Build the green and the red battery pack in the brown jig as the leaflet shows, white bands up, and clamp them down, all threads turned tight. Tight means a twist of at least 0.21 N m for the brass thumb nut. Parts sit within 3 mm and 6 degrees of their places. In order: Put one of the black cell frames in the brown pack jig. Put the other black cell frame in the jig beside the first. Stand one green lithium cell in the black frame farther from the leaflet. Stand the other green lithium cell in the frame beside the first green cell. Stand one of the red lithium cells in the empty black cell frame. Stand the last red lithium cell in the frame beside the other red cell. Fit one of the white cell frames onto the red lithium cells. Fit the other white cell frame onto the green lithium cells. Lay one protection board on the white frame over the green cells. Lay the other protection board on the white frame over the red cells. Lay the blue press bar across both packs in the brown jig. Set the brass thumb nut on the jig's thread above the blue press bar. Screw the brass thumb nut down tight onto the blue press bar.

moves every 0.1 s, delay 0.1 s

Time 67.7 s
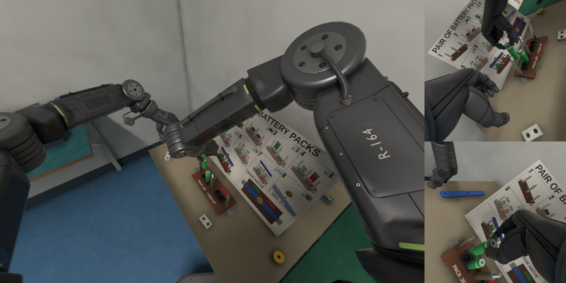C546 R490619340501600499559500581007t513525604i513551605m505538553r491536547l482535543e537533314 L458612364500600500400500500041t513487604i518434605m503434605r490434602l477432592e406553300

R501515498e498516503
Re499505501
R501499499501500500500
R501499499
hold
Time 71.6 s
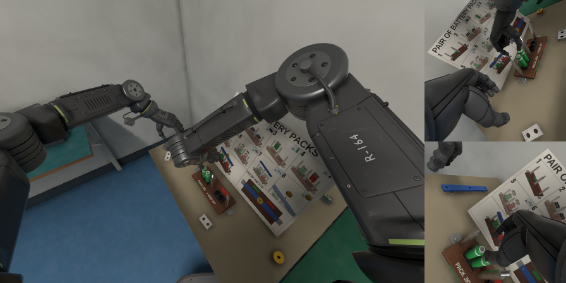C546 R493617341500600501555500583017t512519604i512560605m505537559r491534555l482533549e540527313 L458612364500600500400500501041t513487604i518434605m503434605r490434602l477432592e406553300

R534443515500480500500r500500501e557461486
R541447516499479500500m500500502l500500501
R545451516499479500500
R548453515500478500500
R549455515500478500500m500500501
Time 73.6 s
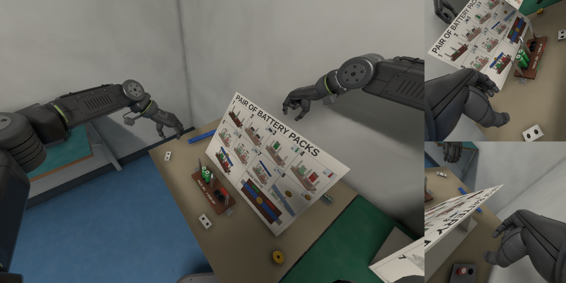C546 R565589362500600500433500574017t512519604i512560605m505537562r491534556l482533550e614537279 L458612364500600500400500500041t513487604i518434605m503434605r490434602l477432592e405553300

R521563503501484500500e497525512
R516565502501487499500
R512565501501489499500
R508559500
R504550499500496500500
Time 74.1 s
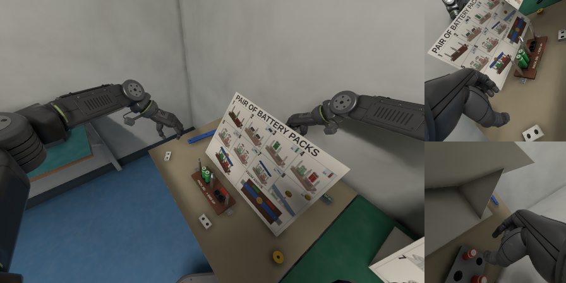C546 R573617363500600499420500560017t512519604i512560605m505537562r491534556l482533550e613548284 L458612364500600500400500501041t513487604i518434605m503434605r490434602l477432592e405553300

R501532499
hold
hold
hold
hold
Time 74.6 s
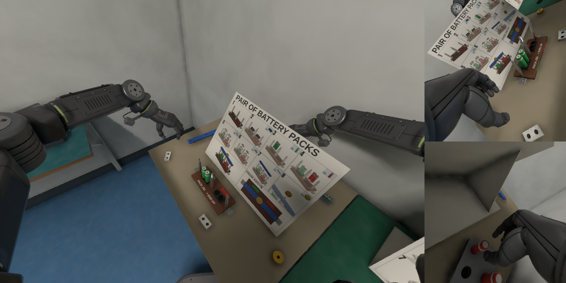C546 R573625363500600500419500559017t512519604i512560605m505537562r491534556l482533550e612552285 L458612364500600500400500500041t513487604i518434605m503434605r490434602l477432592e405553300

hold
R498499499
R498498499
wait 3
R498507500
R497514501501500499500
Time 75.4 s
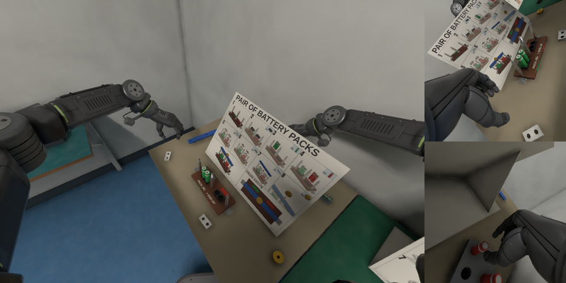C546 R573625363500600500419500559017t512519604i512560605m505537562r491534556l482533550e611552285 L458612364500600500400500501041t513487604i518434605m503434605r490434602l477432592e405553300

R497520501
R498519500
R499513499
hold
hold
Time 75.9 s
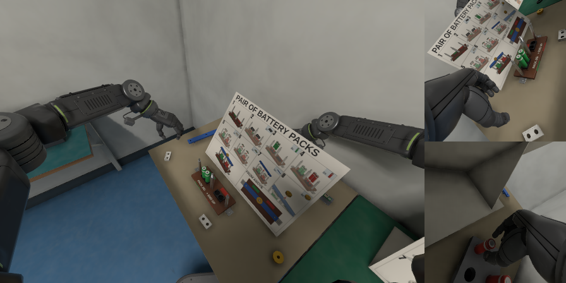C546 R572632364500600500419500559017t512519604i512560605m505537562r491534556l482533550e610556287 L458612364500600500400500501041t513487604i518434605m503434605r490434602l477432592e405553300

Rt500501500i500497500
Rt500507500i500492500
Rt501501500i501498500
Rt501506499i501494498m500500499r500500499l500500499
Rt500502500i500496500m500499500r501500500l500500501
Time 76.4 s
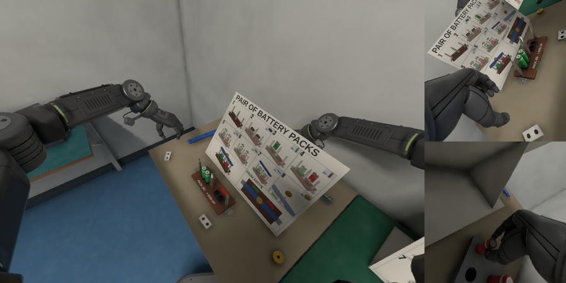C546 R572632364500600500419500559010t513523604i513555605m505537562r491534555l482533550e610556287 L458612364500600500400500501041t513487604i518434605m503434605r490434602l477432592e405553300

Ri500497501m500499500r501500500l500500501
Rt500499500i500502500
Rt501505499i501497498m500500499r499500499l500500499
Rt501510498i501492497m500500497r499500497l500500498
Rt501513497i501488497l501500498
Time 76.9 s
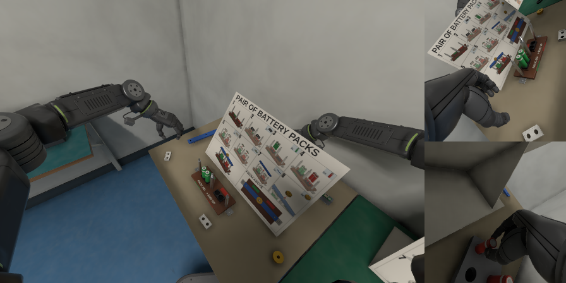C546 R572632364500600500419500559006t513526604i514553604m505536561r492534554l482533550e610556287 L458612364500600500400500501041t513487604i518434605m503434605r490434602l477432592e405553300

R499496499i501488497m500500497r500500498l501500498
R499482499m500500497r500500498l501500498e501491500
R499465499i502488496r500500498e504482496
R499447498m500500497r500500498l500500498e506476492
R499435497r500500498l500500498e507475490
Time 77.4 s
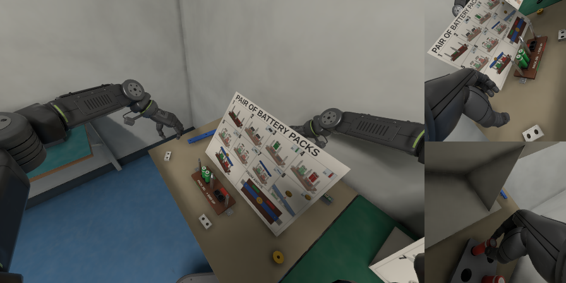C546 R572623364500600501419500559006t513526604i513552605m506536557r492534551l483533547e611551285 L458612364500600500400500501041t513487604i518434605m503434605r490434602l477432592e405553300

R499430496500502500500e507474488
R498428496500503500500t501512496m500500498r500501498l500500498e506476488
R497428495499505500500e504476489
R496428494499506500500e503477489
R492429491499510501500m500501499r500501499l500501499e502477490
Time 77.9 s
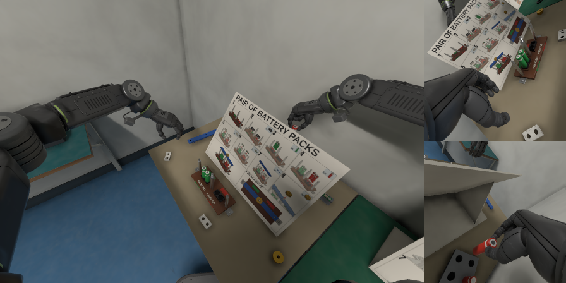C546 R571596363500600501422500562005t513526604i513552605m506536554r492534549l482533544e614542280 L458612364500600500400500501041t513487604i518434605m503434605r490434602l477432592e405553300

R487431488500514500500e502478489
R480436484500519500500e501477489
R474443482500522500500e499476490
R470451480500524500500r500501499l500501499
R468459479500524501500
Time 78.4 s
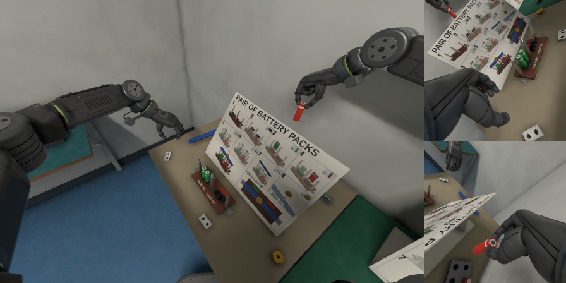C546 R563567357501600501442500581006t513526604i513552605m506537553r492535548l482534543e615531274 L458612364500600500400500501041t513487604i518434605m503434605r490434602l477432592e405553300

R464467477500524501500
R460475475500524501500
R453491471499522500500
R448507468499519500500e481474512
R448525468500514500500e479478516
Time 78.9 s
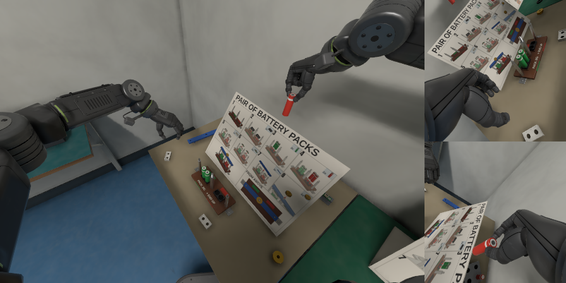C546 R546559346501600500472500596006t513526604i513552605m506537553r492536547l482535542e611521275 L458612364500600500400500501041t513487604i518434605m503434605r490434602l477432592e405553300

R451537470500509501500e478484520
R454545471500506501500e476489526
R456548472499506501500e470491532
R459550472499509501500e463493537
R460552472500512501500
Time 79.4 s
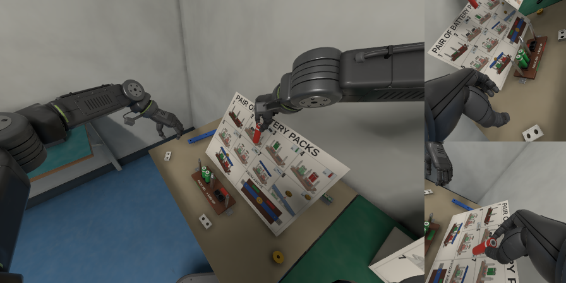C546 R528576335501600500483500599006t513526604i513552605m506537553r492536547l482535542e602516283 L458612364500600500400500501041t513487604i518434605m503434605r490434602l477432592e405553300

R463554472500515501500
R465555472500518501500e439509548
R468556473500521501500e426506544
R471556474500523501500e413502536
R474558476500523501500e407506528
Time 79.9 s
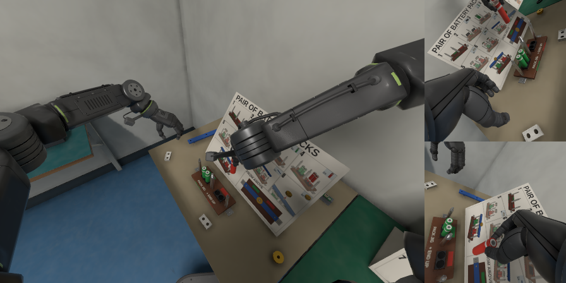C546 R511602323500600500511500599006t513526604i513552605m506537553r492536547l482535542e572516305 L458612364500600500400500500041t513487604i518434605m503434605r490434602l477432592e405553300

R478558478501521500500e419521525
R485555484501515500500e439534520
R492548490500509500500e463538516
R497531495500504501500t500511497
R500515497
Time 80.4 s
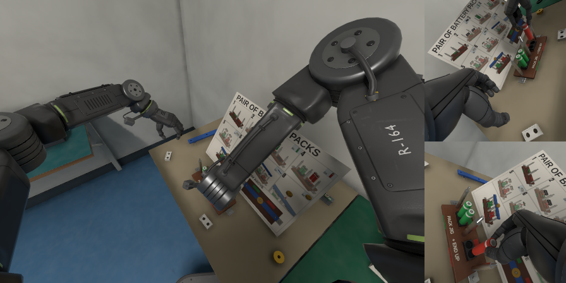C546 R505623317501600500531500595006t513526604i513552605m506537553r492536547l482535542e549525313 L458612364500600500400500501041t513487604i518434605m503434605r490434602l477432592e406553300

hold
R501500499
hold
hold
hold
hold
